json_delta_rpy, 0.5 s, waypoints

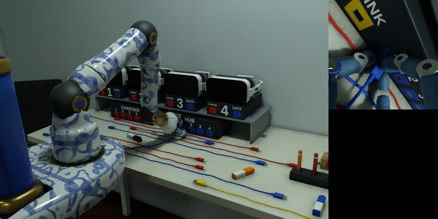R 646 25 30, 84 1 -55, 28 -86 42, 16, tips 0 -19 146, 5 3 139, -20 11 146. Base. Camera -520 -771 612, 75 57 -33, 58 -81 -6

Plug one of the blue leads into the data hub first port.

{"arm": {"position": {"x": -34.2, "y": -1.0, "z": 3.2}, "rotation": {"roll": 0.0, "pitch": 1.3, "yaw": -0.5}, "grip": 0.20, "thumb": {"thumb_x": 0.0, "thumb_y": -3.0, "thumb_z": 1.0}, "index": {"index_x": 13.6, "index_y": 7.6, "index_z": 6.8}, "middle": {"middle_x": 0.5, "middle_y": -0.1, "middle_z": 0.6}}, "base": {"forward": 0.1, "left": 0.0, "turn_left": 0.0}}
